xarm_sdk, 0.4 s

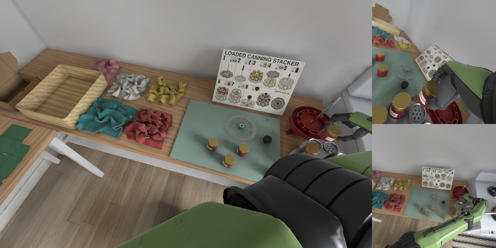R 175 -707 241, 25 13 -96, 97 3 26, 45, tips 15 15 124, 24 76 125, 6 75 125, -10 42 56. Base. Head -25 57. Camera 114 -31 822, 49 -23 -84, -42 -91 0
arm.set_servo_cartesian([175.3, -707.0, 241.4, 165.1, -6.9, 93.4])
arm.set_gripper_position(402)
arm.move_thumb(15.3, 15.0, 124.3)
arm.move_index(23.5, 75.7, 125.1)
arm.move_middle(5.8, 75.0, 125.4)
arm.move_ring(-10.1, 42.4, 56.0)
base.move(0.0, 0.0, 0.0)
head.move(-25.0, 57.1)

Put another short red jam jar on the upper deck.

arm.set_servo_cartesian([128.0, -718.3, 260.4, 165.4, -7.1, 90.8])
arm.set_gripper_position(272)
arm.move_thumb(16.3, 33.0, 121.2)
arm.move_index(22.6, 67.3, 123.5)
arm.move_middle(5.8, 65.9, 123.2)
arm.move_ring(-10.0, 42.0, 56.7)
